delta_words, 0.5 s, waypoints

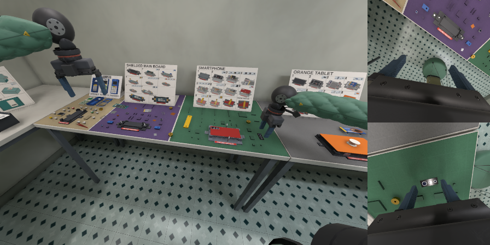R 436 446 496, 0 100 0, -14 0 -99, 59. L -387 208 466, 0 100 0, 98 0 17, 110. Base. Camera 487, 0 61 79, 100 0 0

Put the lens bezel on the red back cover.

R right 7 down 13 tipaway 0 L right 0 B500500500
